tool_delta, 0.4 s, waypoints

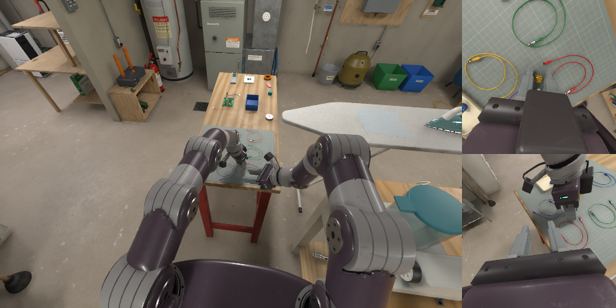R 74 687 480, -71 56 43, 51 -1 86, 36. L 50 774 618, 24 95 19, 62 0 -79, 24. Camera 792, 0 75 66, 100 0 0

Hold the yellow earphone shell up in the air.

R500500500 L501500495500500500500
